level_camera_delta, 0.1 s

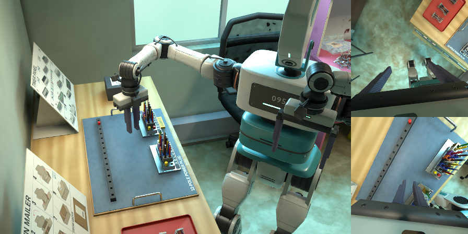R -150 906 1193, 1 100 0, 77 0 64, 23. L 371 720 830, 0 100 0, -86 0 51, 128. Base. Camera 1035, 1 58 81, 100 -2 0

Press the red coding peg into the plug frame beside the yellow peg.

R452513543500491501500 L500500500500500500500 B500500500
